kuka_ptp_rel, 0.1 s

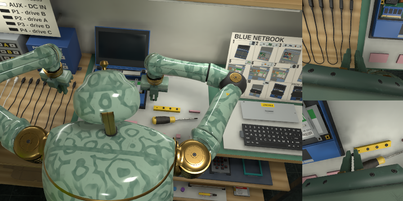R joints 114 32 -95 112 131 -105 113, 466 -105 912, 0 0 -100, -1 -100 0, 8. L joints 121 66 -89 129 143 -119 94, 418 272 969, 6 -1 -100, -17 -99 0, 12. Torso joints 208. Base. Camera -246 -124 1842, 60 3 -80, 8 -100 3

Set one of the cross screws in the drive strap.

R: PTP_REL {A1 -0.36, A2 -4.29, A3 0.25, A4 -5.45, A5 0.01, A6 -0.07, A7 -1.34}
R: GRIP(0.4)
L: PTP_REL {A1 0.09, A2 -0.04, A3 -0.01, A4 0.10, A5 0.07, A6 -0.03, A7 0.14}
